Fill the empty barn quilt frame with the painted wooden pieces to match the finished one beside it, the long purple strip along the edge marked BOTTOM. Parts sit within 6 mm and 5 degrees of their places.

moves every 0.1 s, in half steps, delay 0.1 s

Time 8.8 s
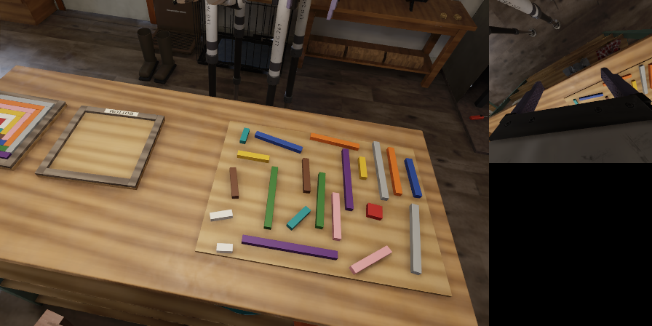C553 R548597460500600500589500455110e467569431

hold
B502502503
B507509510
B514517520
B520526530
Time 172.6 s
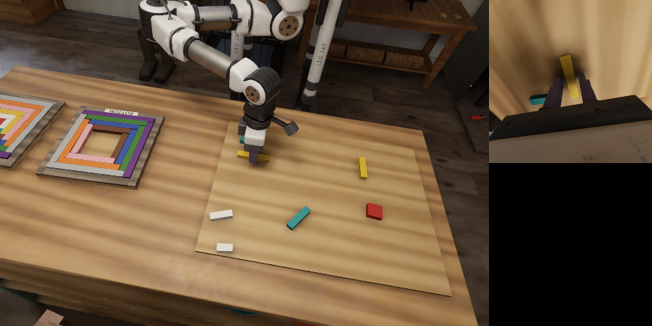C553 R513658375500600500484500401030e446598437

hold
hold
hold
hold
R500482500
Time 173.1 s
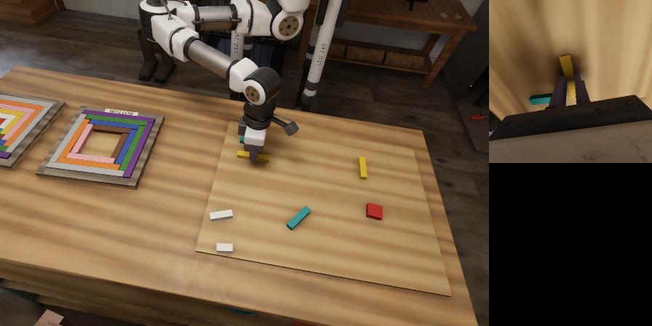C553 R513658375500600500484500401016e446598437

R494464500
R467452499
R436452499501500498500
R407462497
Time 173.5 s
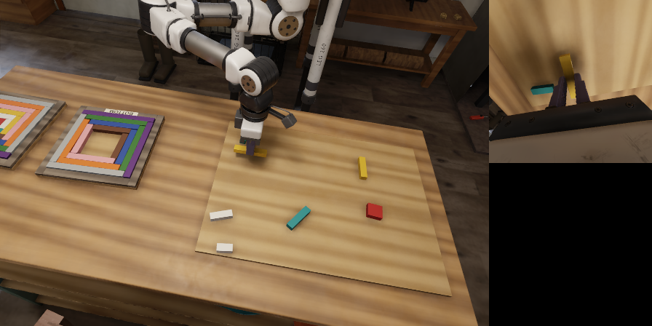C553 R506649375501600500484500401016e445594442

R391474497499498498500e483510568
R385484495499498498500
R383492495501498498500
R383496495501498498500
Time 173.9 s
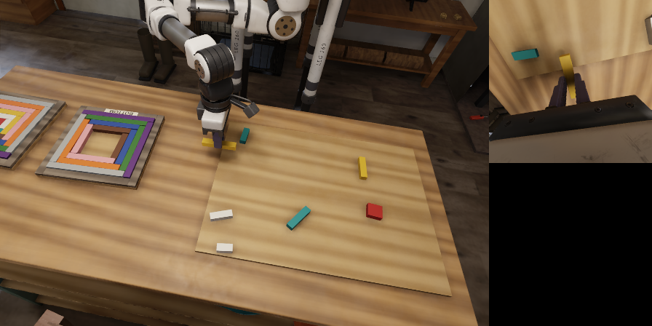C553 R483645374503600500485500401016e442596456

R383498497
R385498497499498498500
R385500495
R383500495499498498500
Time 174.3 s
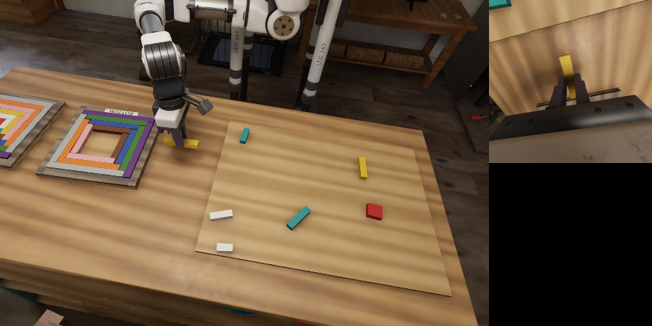C553 R458645373505600499486500401016e441598462

R383500495
R385500495501498498500
R385502495
R385506495499498498500
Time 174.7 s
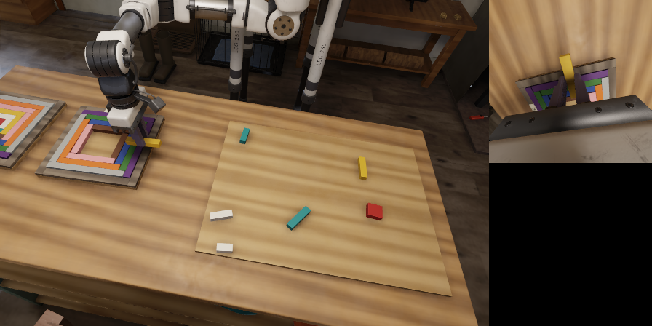C553 R434645372507600500488501401016e441599462

R385508495
R393514495
R408520493500498500500
R437524495
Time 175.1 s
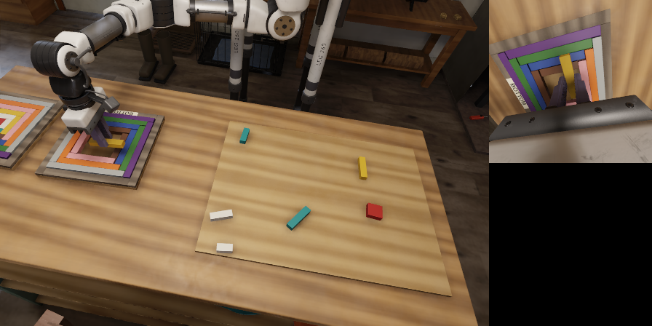C553 R412647371509600499489500401016e441600455

R464524496
R485514496
R497506497
hold
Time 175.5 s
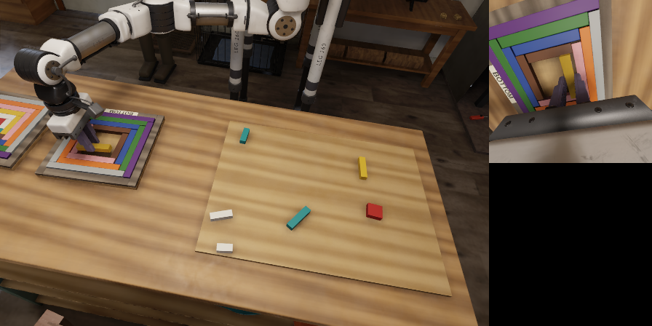C553 R407650371508600499489500401016e442601453

hold
R500504500
R499510498
R497512497
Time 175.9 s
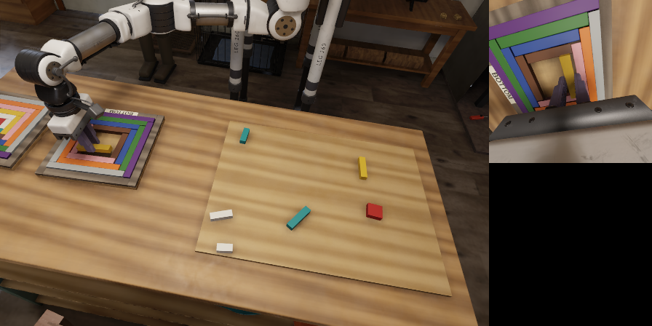C553 R407651371508600499489500401016e442601453

R494510498
R494510500
R494510500
R496510499501500504500
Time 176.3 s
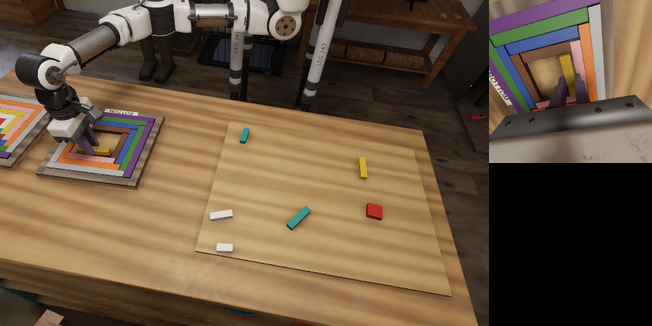C553 R406654370508600499489500401016e442602452

R498508499501500511506
R502506499501500513500
R503504497501500511500
hold
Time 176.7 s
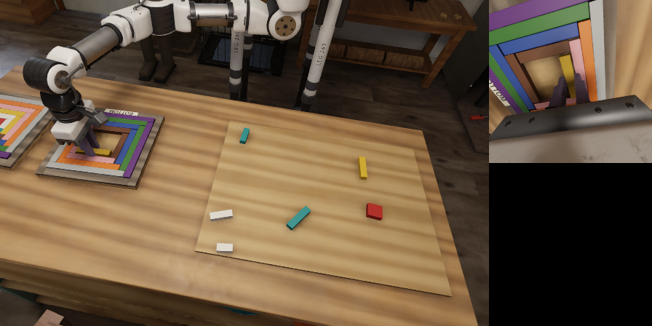C553 R406655370501600500489500401016e442602454

R503502497501500502510
R502500501500500500504
R500500500
hold
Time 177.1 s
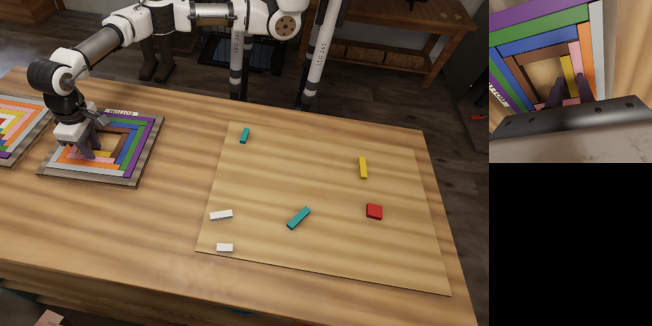C553 R406655370500600500489500401026e442602453

hold
hold
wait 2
R504484501
R510468501500504500510
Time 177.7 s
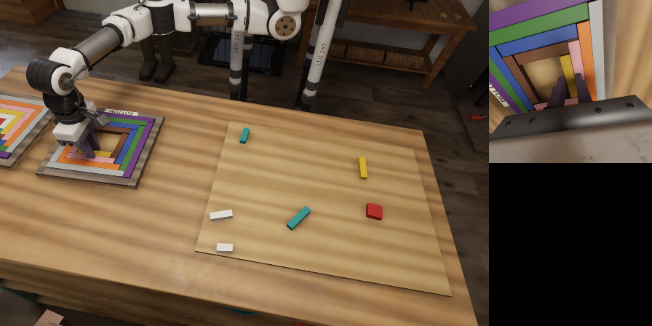C553 R406655370500600500489500401020e442601453

R535458499500512500500
R565460499500520500500
R589466500502524501500
R601476501502526501500e498494522
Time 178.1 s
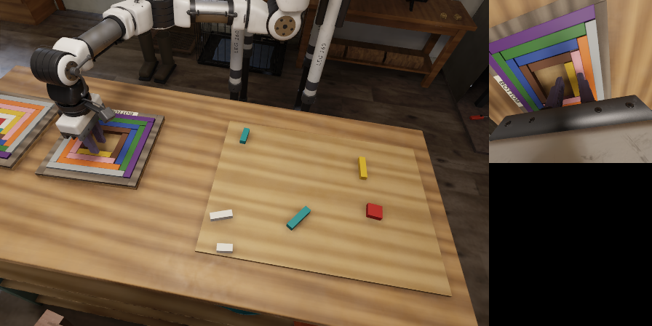C553 R415647370500600500479500402030e441597457

R610486499500528500500
R612492500500530500500
R612494500501530498500
R612498500501528498500
